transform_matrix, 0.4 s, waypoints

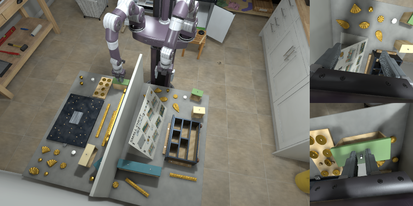R 384 -249 107, 2 0 -100, -6 100 0, 22. L 433 109 326, 0 0 -100, 0 100 0, 94. Base. Camera 1153 195 1255, -48 -9 -87, -24 97 3
right matrix: -0.998 -0.060 0.016 0.384 -0.060 0.998 0.000 -0.249 -0.016 -0.001 -1.000 0.107; gripper: 0.022
left matrix: -1.000 0.000 -0.002 0.433 0.000 1.000 0.001 0.109 0.002 0.001 -1.000 0.326; gripper: 0.094
base: 0.000 0.000 0.000

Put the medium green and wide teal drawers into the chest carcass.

right matrix: -0.998 -0.060 0.010 0.384 -0.060 0.998 0.000 -0.249 -0.010 -0.001 -1.000 0.109
left matrix: -1.000 0.000 -0.001 0.433 0.000 1.000 0.001 0.108 0.001 0.001 -1.000 0.325
